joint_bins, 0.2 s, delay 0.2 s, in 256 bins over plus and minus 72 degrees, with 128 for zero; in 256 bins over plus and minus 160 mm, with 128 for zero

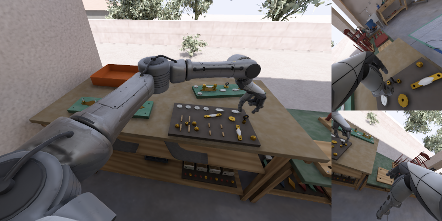R joints 16 136 -14 127 109 -36 36, 501 -452 254, 0 0 -100, 100 0 0, 104, tips 9 -10 133, 25 112 135, 7 113 135, -11 113 131. L joints 89 29 -73 71 101 -54 -15, 750 -60 87, 0 0 -100, -33 94 0, 26, tips 14 -20 134, 17 -78 136, 7 -47 80, -11 -44 71. Torso joints 572. Base. Head 29 39. Camera 130 40 482, 68 38 -63, 49 -87 0

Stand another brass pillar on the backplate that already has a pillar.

128 128 128 128 128 128 128 255 128 128 128 128 128 128 128 128 128 128 128 128 128 128 128 128 128 128 128 43 128 129 128 128 131 127 128 128 128 128 128 128 128 128 128 128 128 128
